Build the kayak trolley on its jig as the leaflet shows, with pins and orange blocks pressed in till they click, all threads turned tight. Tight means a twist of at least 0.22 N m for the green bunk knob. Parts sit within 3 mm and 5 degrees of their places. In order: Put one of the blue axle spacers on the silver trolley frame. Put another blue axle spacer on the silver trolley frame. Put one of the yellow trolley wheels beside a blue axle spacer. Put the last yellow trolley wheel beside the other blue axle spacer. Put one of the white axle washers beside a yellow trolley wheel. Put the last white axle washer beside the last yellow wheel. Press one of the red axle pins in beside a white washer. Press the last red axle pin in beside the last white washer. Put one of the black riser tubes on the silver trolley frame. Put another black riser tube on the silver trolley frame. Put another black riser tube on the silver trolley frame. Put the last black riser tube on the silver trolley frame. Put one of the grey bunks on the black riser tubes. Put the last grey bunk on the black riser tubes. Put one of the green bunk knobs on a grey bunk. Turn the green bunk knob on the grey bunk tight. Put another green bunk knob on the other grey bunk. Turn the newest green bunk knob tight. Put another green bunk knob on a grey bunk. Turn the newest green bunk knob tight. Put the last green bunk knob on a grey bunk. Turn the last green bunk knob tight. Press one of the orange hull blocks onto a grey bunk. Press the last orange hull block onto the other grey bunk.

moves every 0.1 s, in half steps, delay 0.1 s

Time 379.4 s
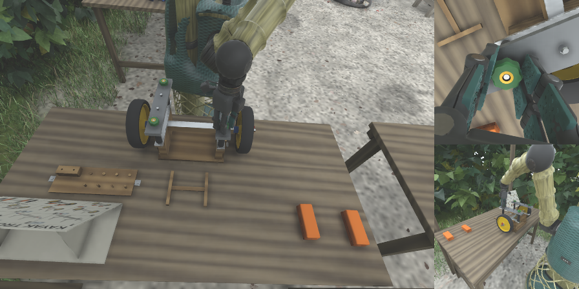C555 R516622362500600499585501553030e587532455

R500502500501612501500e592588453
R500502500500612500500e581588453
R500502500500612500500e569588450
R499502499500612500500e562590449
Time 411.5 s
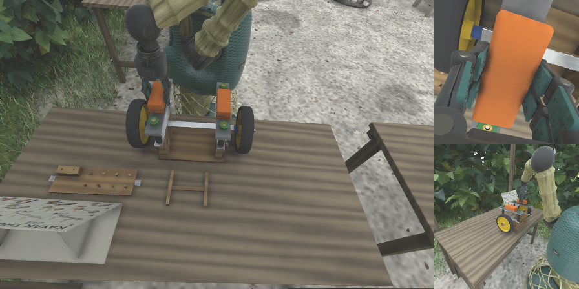C555 R460619388499600501600501498048e555526453

R500512503
R501514501e501504490
R500518500e501506487
R500522500e499504487
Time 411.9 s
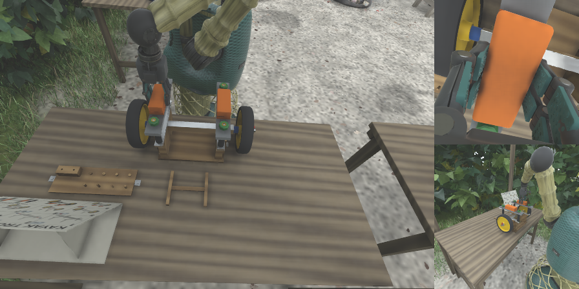C555 R460621388499600501600501499048e555526452

R500530500
R500536500
R499538501
hold
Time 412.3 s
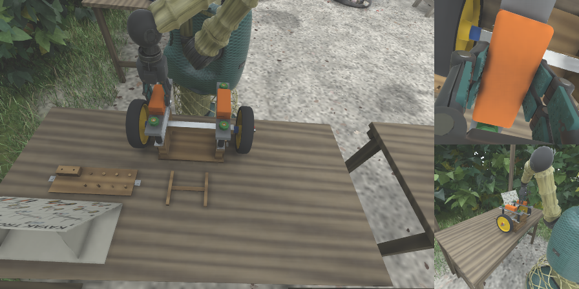C555 R460621388499600500600501499048e554526451

R500536500
R500530500
R500522500
R500512500
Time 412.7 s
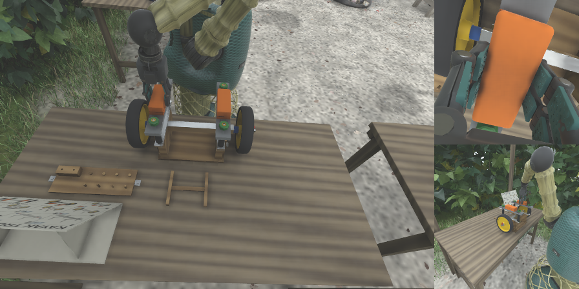C555 R460621388499600500600501499048e554526452

R499504501
R499500501
R499496501
hold
hold
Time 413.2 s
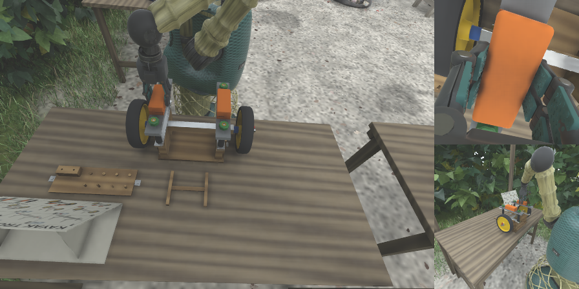C555 R460621388499600500600501499048e554526453

R500498500500500500500
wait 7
R500500500500500500515
hold
hold
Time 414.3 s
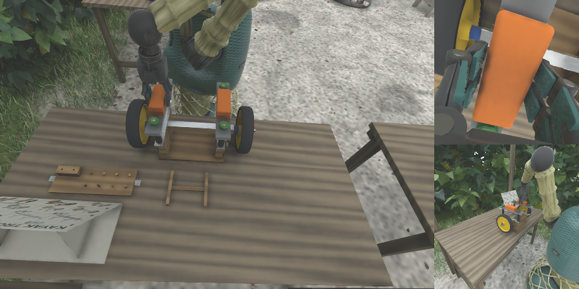C555 R460621388499600500600501499063e554526453

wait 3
R500494503
R500486503501502499500
R500476500
R499468499
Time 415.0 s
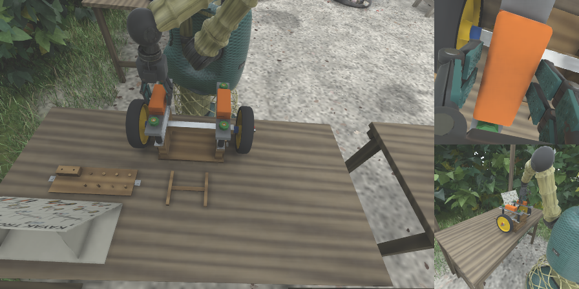C555 R460619388500600501600500498063e554525454

R494460500e499498510
R487452501500500500522e496496507
R476444501e484490504
R463440500e475484503
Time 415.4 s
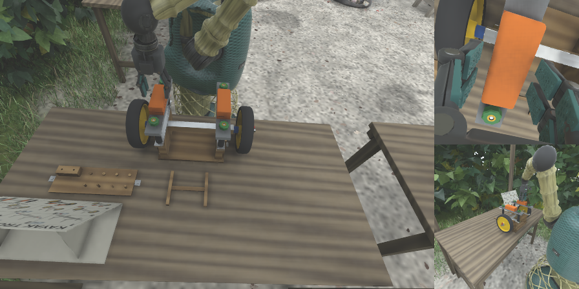C555 R458610388499600501600501498074e553524456

R452434500e462480499
R443432500e455478497
R442434499e455480494
R449442500e458482494
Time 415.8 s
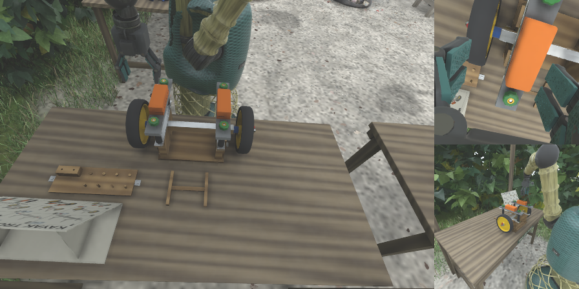C555 R445593388500600501600500498085e544519455

R463458500e470488496
R477474500e483494497
R492488500
hold
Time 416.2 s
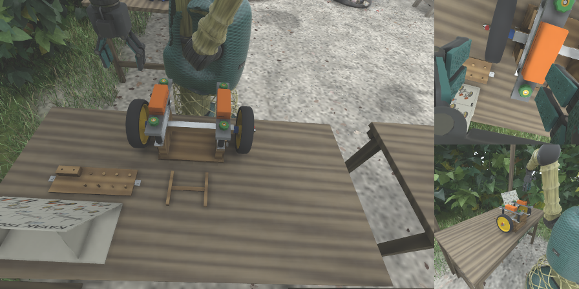C555 R439587388500600501600500498085e539517455

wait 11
R499500501
hold
hold
hold
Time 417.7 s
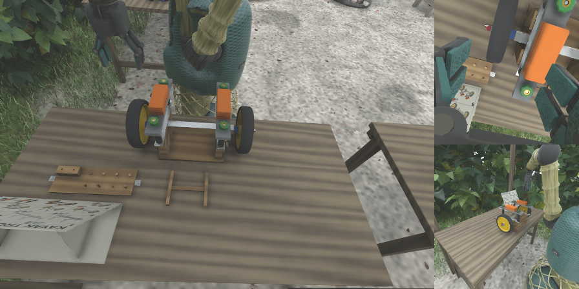C555 R439587388500600501600501498085e539517455

done
